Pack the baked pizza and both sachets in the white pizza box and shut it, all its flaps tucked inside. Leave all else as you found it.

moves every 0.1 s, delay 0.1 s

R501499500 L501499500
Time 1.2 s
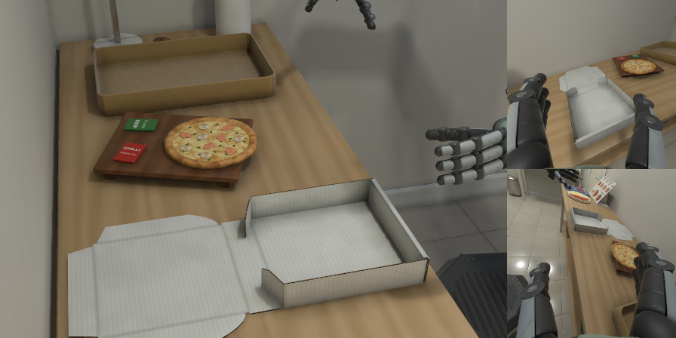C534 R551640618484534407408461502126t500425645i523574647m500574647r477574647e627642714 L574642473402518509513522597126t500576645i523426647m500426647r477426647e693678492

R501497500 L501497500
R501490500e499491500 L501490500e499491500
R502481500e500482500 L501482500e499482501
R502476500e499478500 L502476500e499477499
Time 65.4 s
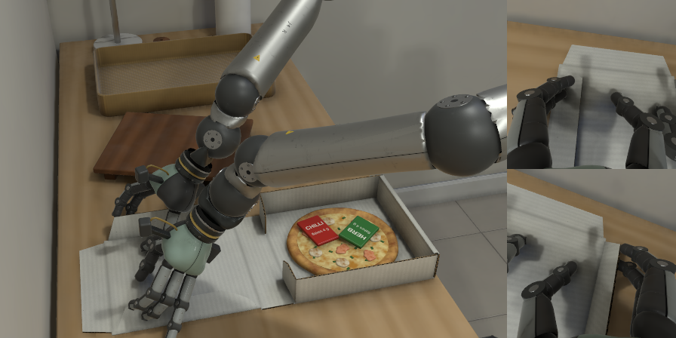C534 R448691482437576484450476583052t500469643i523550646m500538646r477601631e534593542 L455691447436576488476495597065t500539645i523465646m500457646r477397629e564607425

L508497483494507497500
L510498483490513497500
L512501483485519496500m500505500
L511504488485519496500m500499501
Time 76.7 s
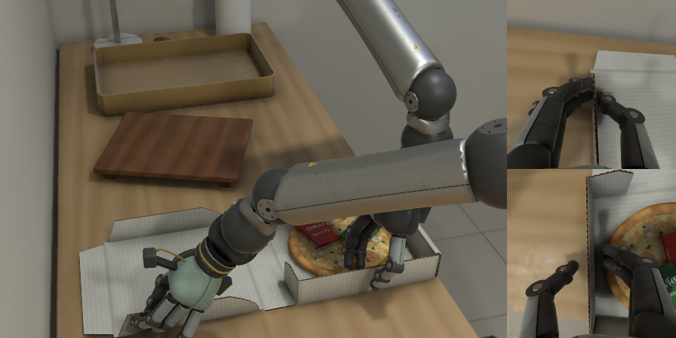C534 R547686450467592477471513595036t500472645i523526647m500526647r477602629e539585524 L459689429435576499485489598000t500512645i523494646m500496646r477417643e570602402

Rt500505500i500495500m500495500
Rt500505500i500495500m500495500
Rt500505500i500495500m500495500
Rt500505500i500495500m500495500
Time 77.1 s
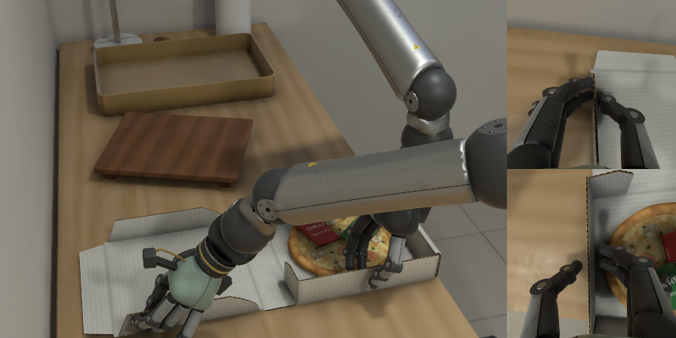C534 R547686450467592477471513595025t500477645i523521647m500520647r477602629e538585524 L459689429435576499485488598000t500512645i523494646m500496646r477417643e570602402

Rt500505500i500495500m500495500
Rt500505500i500495500m500495500
Rt500505500i500495500m500495500
Rt500505500i500495500m500495500
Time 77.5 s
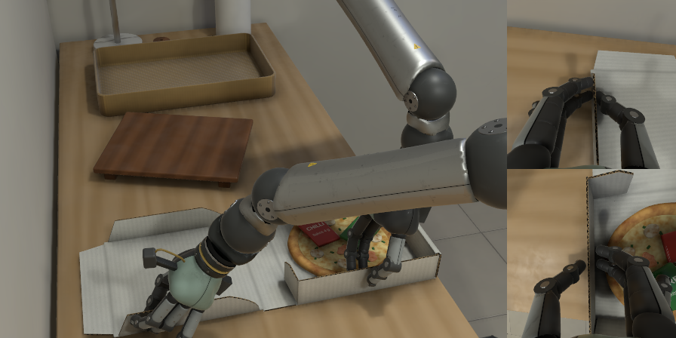C534 R547686450467592477471513595014t500483645i523515647m500514647r477602629e538585524 L459689429435576499485488598000t500512645i523494646m500496646r477417643e570602402

Rt500505500i500495500m500495500
Rt500505500i500495500m500495500
Rt500505500i500495500m500495500
Rt500501500i500495500m500495500
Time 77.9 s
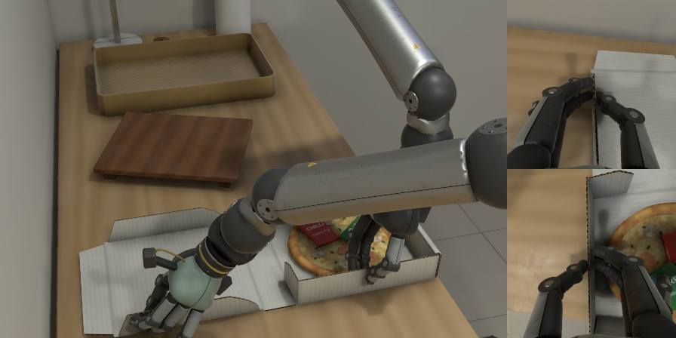C534 R547686450467592477471513595003t500488645i523510647m500509647r477602629e538585524 L459689429435576499485489598000t500512645i523494646m500496646r477417643e570602402

Rt500504498i500497498m500497498r500499501
Rt500509495i500494496m500493496r500495504
Rt500515492i500491494m500490494r500494505
Ri500491496r500494505
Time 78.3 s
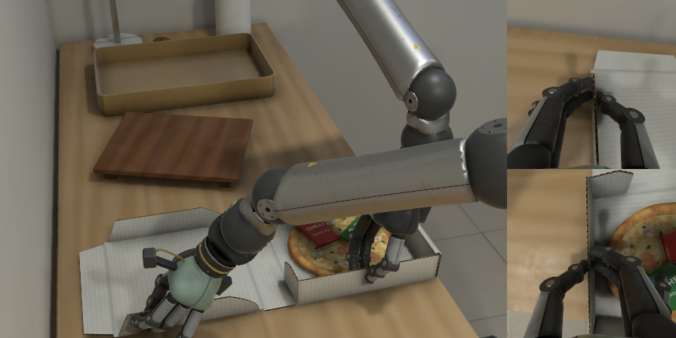C534 R546686450467592477471513595000t500490645i523507646m500507646r477600631e538585524 L459689429435576499485489598000t500512645i523494646m500496646r477417643e570602403

Rm500490495r500494505
Rr500493505
Rr500493505 L502492501503499499500
Ri500491496r500493504 L503480502506496497500
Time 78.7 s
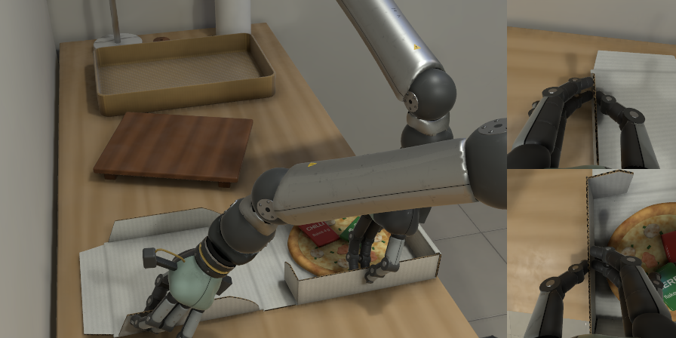C534 R547686450467592477471513595000t500490644i523506646m500506646r477593637e538585524 L459689429435576499485488598000t500512645i523494646m500496646r477417643e570602402

Rr500493504 L505471503507495496500
L507466503506495496500t500490496i500503499r500502501
Rr500493504 L510465503505496495500
L512464504504497495500
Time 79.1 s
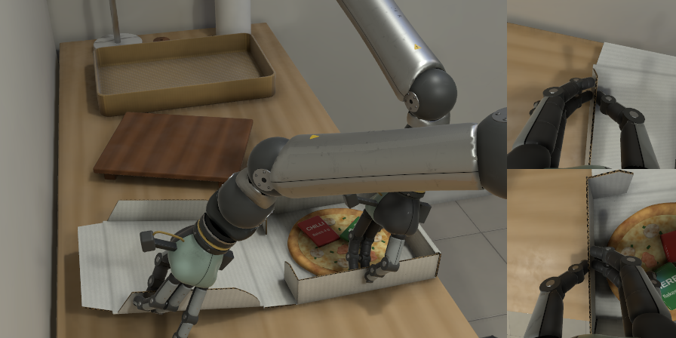C534 R546686450467592478471513595000t500490644i523506646m500506646r477589639e539585524 L462677430439580502477480595000t500511644i523496645m500495646r477419644e571596399

Rr500493504 L515463505503499494500i500501500m500510496
L518461506501500493500
L522459508500501493500
R502500501r500493504 L527460509500501493500t500493497i500502499m500512494r500501500
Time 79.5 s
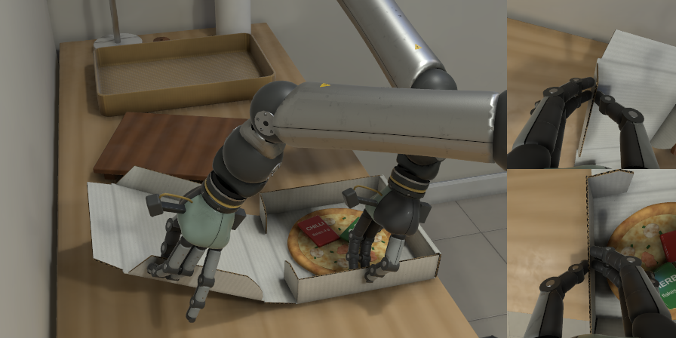C534 R546686450467592478471513595000t500490644i523506646m500506646r477587640e539585524 L469661432447585504474479594000t500510644i523496646m500494647r477420644e572587395

L531462509500501493500
L534465510499502495500
L536469511499503497500i500501500m500513494r500502501
Rr500493504 L539472512498504498500
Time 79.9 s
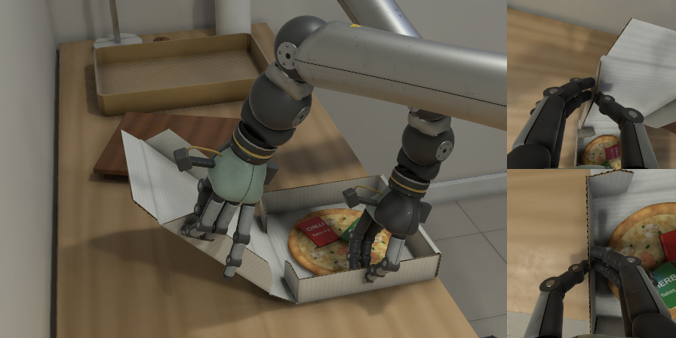C534 R547686450467592478471512595000t500490644i523506646m500506646r477586641e539585523 L483647435453588504475482595000t500510644i523496645m500494647r477421645e575577391

L540477512498505499500
L541481513498505500500e513485488
L539485513498504500500e513484489
L536489512498503501500e512479493
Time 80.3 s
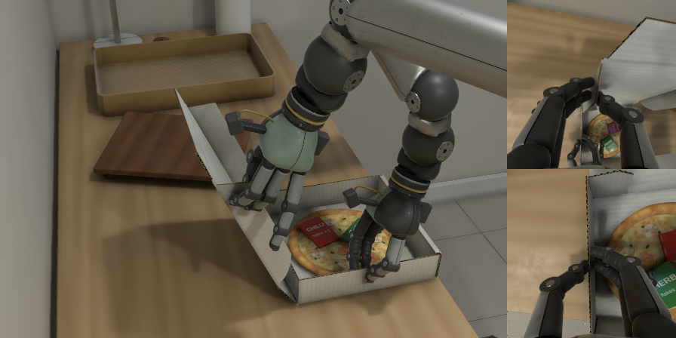C534 R547686450467592478471512595000t500490644i523506646m500506646r477585642e539585523 L500638439454589505481485597000t500510644i523496646m500494647r477422645e582571384

L535492511e512482493
L534495511499501501500e510491493
L532498510499500503500e508493495
L530500510499500504500e508489496
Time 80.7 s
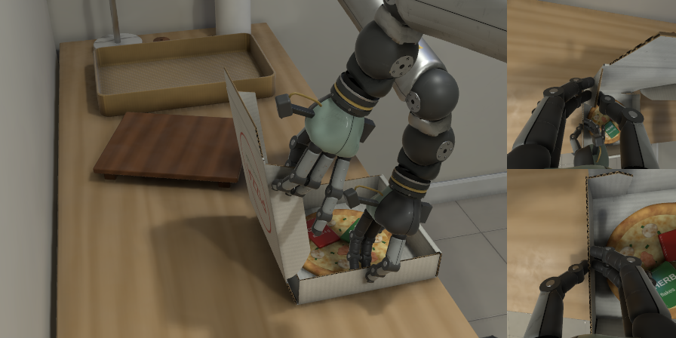C534 R547686450467592478471512595000t500490644i523506646m500506646r477585642e539585523 L515636443451587504483486598000t500510644i523496646m500494647r477423646e587564380

L527501509499500504500e506490498
L525502508499500504500i500501500m500514493e504495499
L518502507499500503500
L508501504
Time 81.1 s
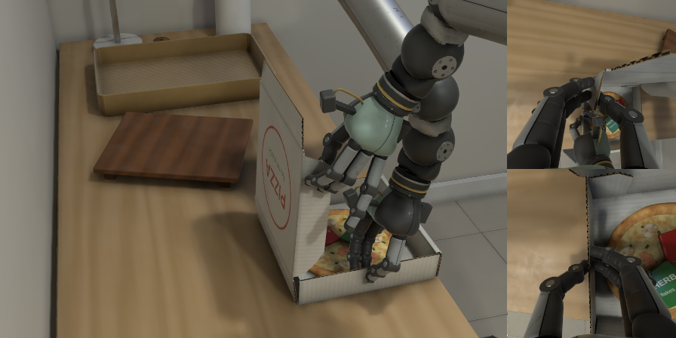C534 R547686450467592478471512595000t500490644i523506646m500506646r477585642e539585523 L526637446446584502484487598000t500510644i523495646m500494647r477423646e590560379

hold
hold
Rt500513494i500492497r500496502
Rt500506497i500496498m500495498r500498501
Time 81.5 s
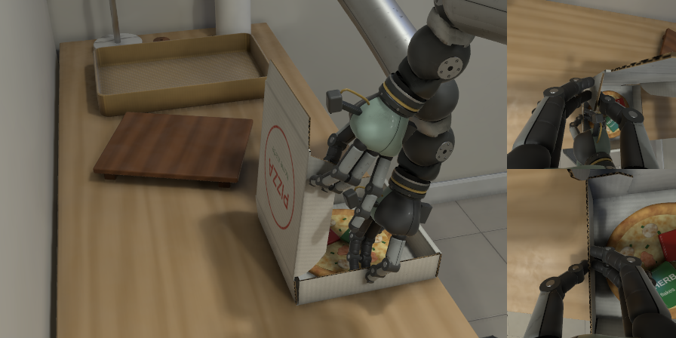C534 R547686450467592479471512595000t500490644i523506646m500506646r477585642e539585523 L526637446445584502484487598000t500510644i523495646m500494647r477423646e590560379

R500498501t500499500i500499500m500500501r500501500
Ri500501500m500501500r500499500
Rt500499500r500499500
R501499501t500499500i500501499m500501499r500499500
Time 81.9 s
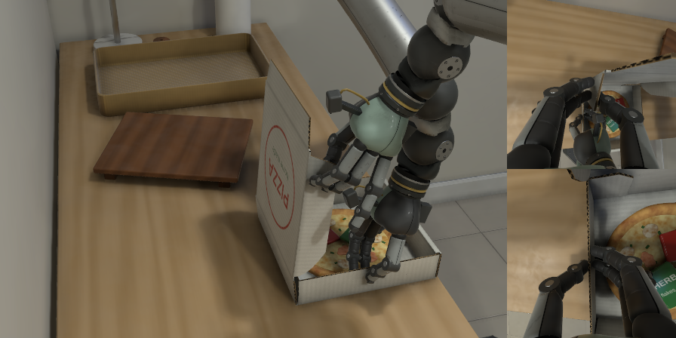C534 R547686450467592478471513595002t500489645i523508646m500508647r477585642e539585524 L526637446445584502484487598000t500510644i523495646m500494647r477423646e590560379

Rt500499499i500501499m500501499
R501500501500500500500t500495500i500506500m500506500r500501500
Rt500491500i500510500m500510500r500509495
Rt500488501i500513501m500513501r500513491
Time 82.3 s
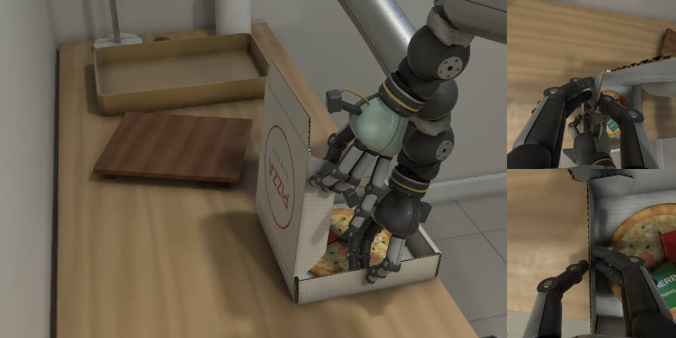C534 R547686450467592478471513595007t500486644i523511646m500511646r477586641e539585524 L526637446445584502484487598000t500510644i523495646m500494647r477423646e590560379

Rt500487501i500513501m500513501r500512491
Rt500486500i500513500m500513500r500508493
Rt500486500i500512500m500512500r500508493
Rt500486500i500512500m500512500
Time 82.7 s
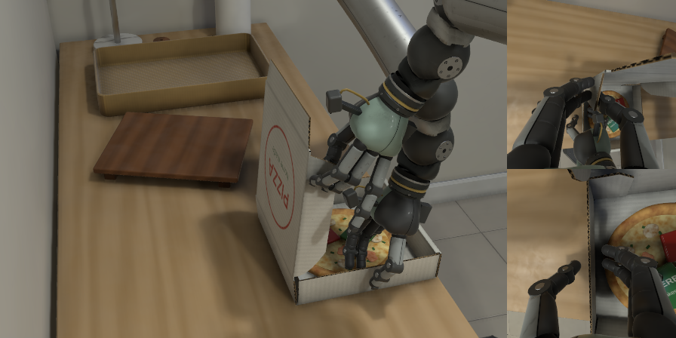C534 R547686450467592478471513595036t500472645i523526646m500526647r477597634e539585524 L526637446445584502484487598000t500510644i523495646m500494647r477423646e590560379

Ri500510500m500510500
hold
Ri500504500
hold
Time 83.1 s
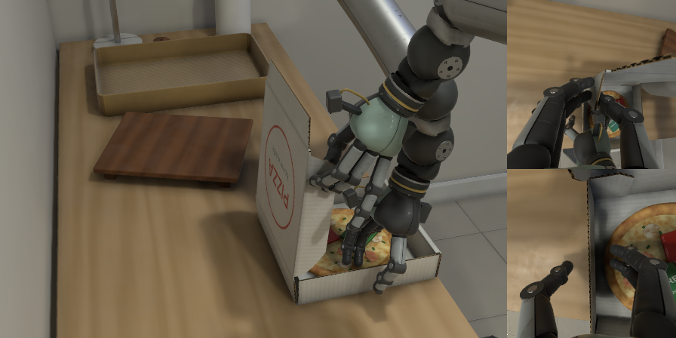C534 R547686450467592478471513595058t500461645i523537646m500537647r477601631e539585524 L526637446445584502484487598000t500510644i523495646m500494647r477423646e590560379

hold
R501498501
hold
R501492501
R501483501
R500474504
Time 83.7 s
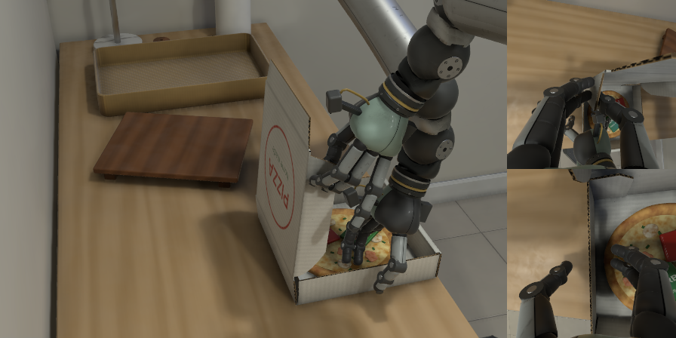C534 R547685450467592478471513595059t500461645i523538646m500537647r477601631e539584524 L526637446445584502484487598000t500510644i523495646m500494647r477423646e590560379

R500468509
R499467523e495473521
R498468539e492475535
R497471551e494467544
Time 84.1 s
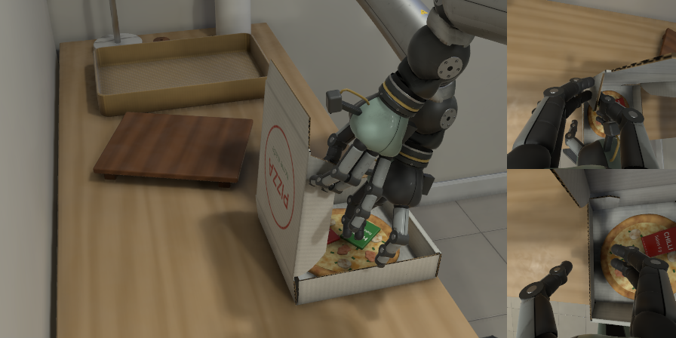C534 R546672455467592478471513595059t500461645i523538646m500538647r477601631e537575529 L526637446445584502484487598000t500510644i523495646m500494647r477423646e590560379

R497472557500499500500e497463552 Li500499500m500514493
R494473555502493501500e500470559
R489473550505486501500
R484473547507479502500 Lt500494498i500505497
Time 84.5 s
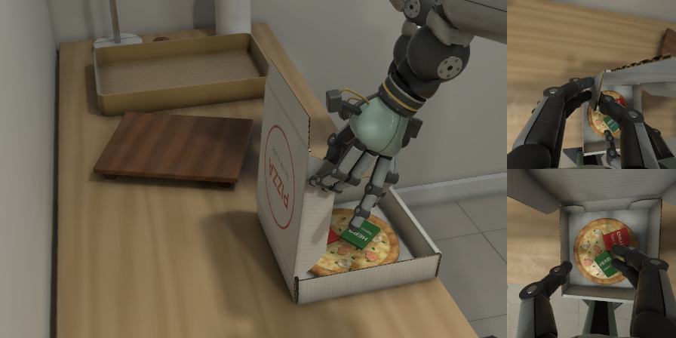C534 R544660478467592477467512594059t500461645i523538646m500538647r477601631e536561551 L526637446445584502484487598000t500510644i523495646m500494647r477423646e590560379

R480473544508472503500
R478472543509469503500
R478472542510469503500
R477473539509470504500e524493549
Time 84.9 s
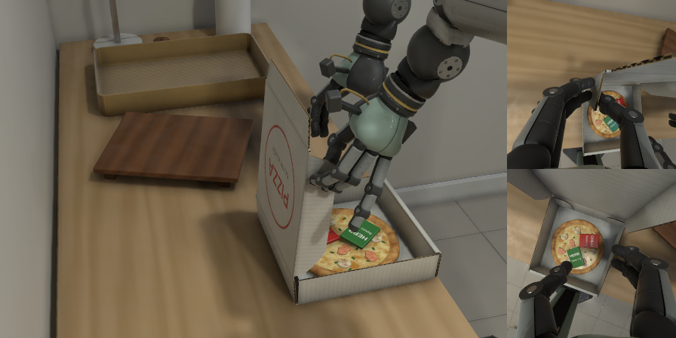C534 R536648497472593476434500575059t500461645i523538646m500538647r477601631e542556582 L526637446445584502484487598000t500511645i523496645m500495647r477423646e590560378

R476475533508473504500
R472480520506480502500 Lt500493497i500502499
R467486504504488501500
R467491489
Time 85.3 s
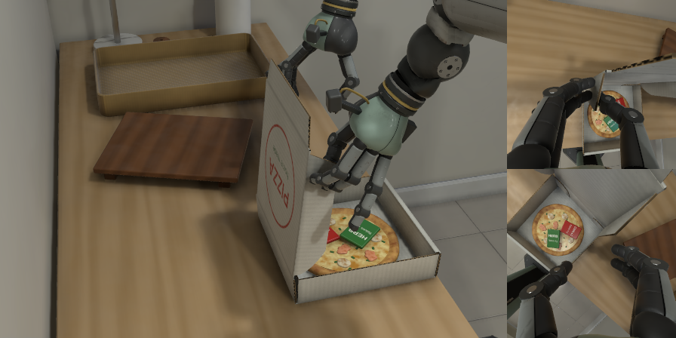C534 R525637511477594477411489543059t500461645i523538646m500538647r477601631e552554599 L527637447445584502484487598000t500511645i523496645m500495647r477423646e590560379

R472494482
R484496480
R498497481500500501500
R508499486
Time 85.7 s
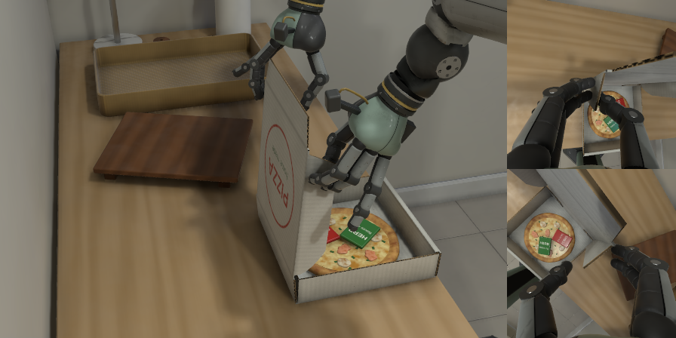C534 R513635505478595477409488539059t500461645i523538646m500538647r477601631e548553592 L526637446445584502484487598000t500511645i523496645m500495647r477423646e590560379

R511500494
R509500499
Ri500498500
hold
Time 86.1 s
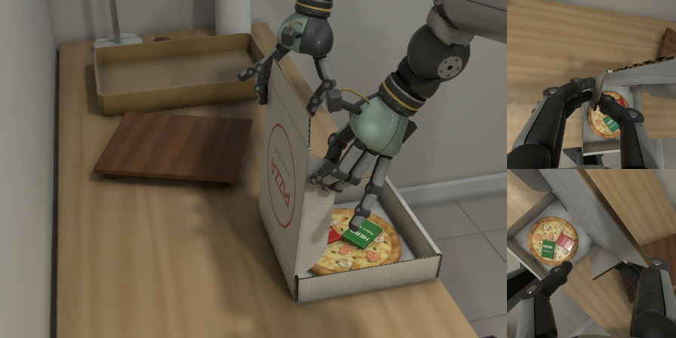C534 R516635501477595477409487539059t500461645i523540647m500538647r477601631e547552589 L527637446445584502484487598000t500511645i523497645m500495647r477423646e590560379

Ri500497500
Ri500496500 Li500501500
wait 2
R502500499i500495500
hold
Ri500495500
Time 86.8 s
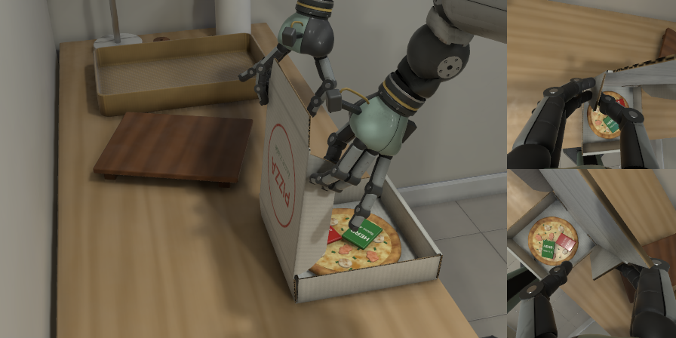C534 R516635501477595477409488539059t500461645i523539647m500538647r477601631e547552589 L526637446445584502484487598000t500511645i523497645m500495647r477423646e590560379

Ri500495500
hold
R502499500t500498500i500497500m500502500 L501499500499502500500t500495498i500500501m500509495
R504499500500500499500t500494500i500502500m500506500e501497499 L501499500497509499500t500499499i500500501m500503499
